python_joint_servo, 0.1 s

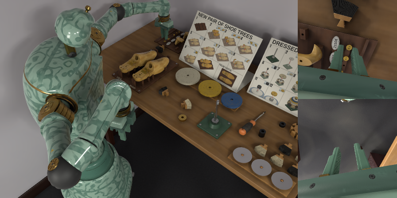R joints 127 64 -88 134 -106 126 -139, 323 -250 1118, 0 0 -100, 21 98 0, 30. L joints 61 84 -59 59 121 -98 57, 372 698 909, 1 -1 -100, -80 60 -1, 18. Torso joints 301. Base. Camera 551 -918 1982, -13 70 -71, 99 13 -6
right.servo_j([2.217, 1.112, -1.533, 2.334, -1.848, 2.199, -2.428])
right.gripper.move(0.030)
left.servo_j([1.058, 1.468, -1.036, 1.028, 2.121, -1.714, 0.988])
left.gripper.move(0.018)
torso.move(0.301)
base.move(0.000, 0.000, 0.000)

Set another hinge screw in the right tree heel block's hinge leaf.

right.servo_j([2.218, 1.111, -1.532, 2.335, -1.847, 2.200, -2.427])
left.servo_j([1.058, 1.467, -1.036, 1.026, 2.122, -1.716, 0.987])
base.move(0.020, 0.030, 0.000)
